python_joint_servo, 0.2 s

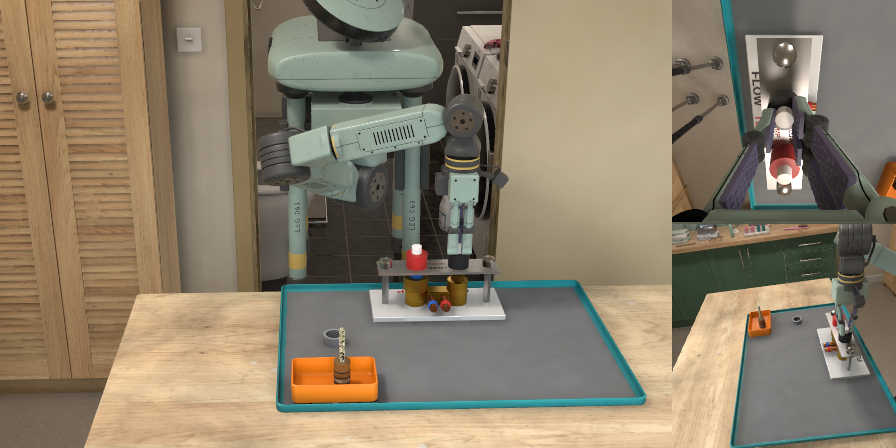R joints 34 114 -67 102 -61 105 -13, 622 172 141, 1 0 -100, 100 0 1, 17. Torso joints 579. Base. Camera 2307 -104 879, -92 2 -38, 3 100 0
arm.servo_j([0.592, 1.982, -1.172, 1.778, -1.073, 1.836, -0.233])
arm.gripper.move(0.017)
torso.move(0.579)
base.move(0.000, 0.000, 0.000)

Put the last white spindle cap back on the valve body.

arm.servo_j([0.592, 1.967, -1.191, 1.793, -1.082, 1.824, -0.229])
arm.gripper.move(0.000)
torso.move(0.578)
